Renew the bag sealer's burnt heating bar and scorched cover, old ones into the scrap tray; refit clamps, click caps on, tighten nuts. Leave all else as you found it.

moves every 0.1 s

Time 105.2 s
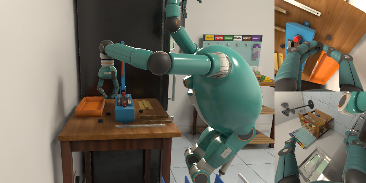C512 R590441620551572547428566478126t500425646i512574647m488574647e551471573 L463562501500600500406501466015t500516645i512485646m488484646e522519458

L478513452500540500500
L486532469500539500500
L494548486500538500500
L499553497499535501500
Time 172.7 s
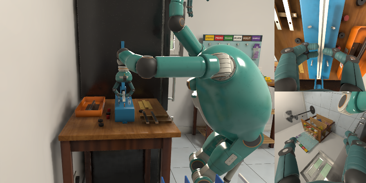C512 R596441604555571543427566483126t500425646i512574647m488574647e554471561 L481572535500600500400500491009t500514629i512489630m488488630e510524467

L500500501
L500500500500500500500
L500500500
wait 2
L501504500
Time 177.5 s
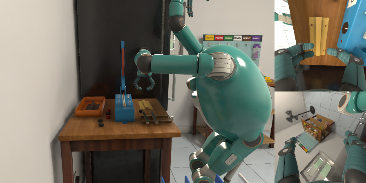C512 R596441605555572543427566483126t500425646i512574647m488574647e554471561 L512572579500600500400500490030t500524629i512477631m488477631e511523503

L508545510
L501539501
L500526499
L500513499
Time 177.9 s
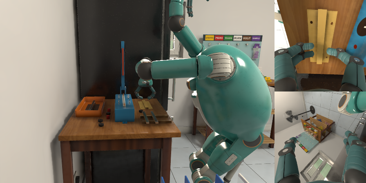C512 R596441604555571543427566483126t500425646i512574647m488574647e554471561 L513587580500600500400500490030t500524629i512477631m488477631e511532505

L500506500
hold
hold
hold
L500510500
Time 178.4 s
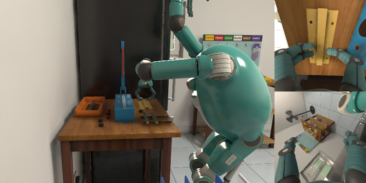C512 R596441604555572543427566483126t500425646i512574647m488574647e554471561 L513588580500600500400500490030t500524629i512477631m488477631e512532505

L500520500t500495500i500504500m500504500
L500521500t500494500i500505500m500505500
L500516500i500505500m500505500
L500508500i500505500m500505500
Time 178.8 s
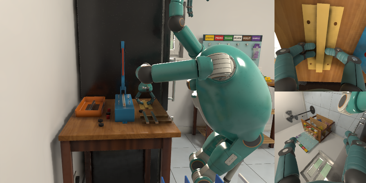C512 R596441604555571543427566483126t500425646i512574647m488574647e554471561 L513596580500600500401500490021t500519629i512481631m488481631e512537505

Lt500498500i500505500m500505500
L500502500t500503500i500505500
Lt500501500i500501500m500501500
Lt500498498i500501499m500501499
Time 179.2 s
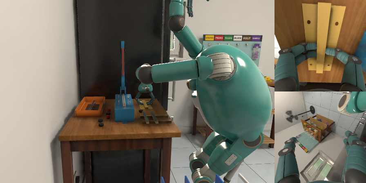C512 R596441604555572543427566483126t500425646i512574647m488574647e554471561 L513596580500600500400500490019t500521629i512485630m488485630e512537505

Lt500493497i500502498m500502498
L500502499
Lt500493498i500504499m500505499
hold
Li500505499
L500500500
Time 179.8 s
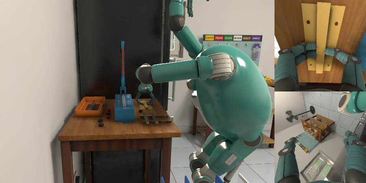C512 R596441604555571543427566483126t500425646i512574647m488574647e554471561 L513596580500600500401500490016t500518629i512485630m488485630e512537505

L500493500
L500483500
L499467500
L499455499
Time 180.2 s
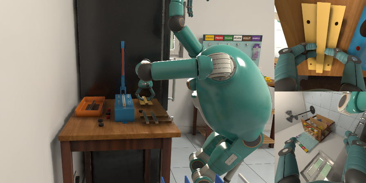C512 R596441604555571543427566483126t500425646i512574647m488574647e554471561 L513586580500600500400500490017t500518629i512485630m488485631e512533505

L498446497
L496445491
L490461473
L484481454
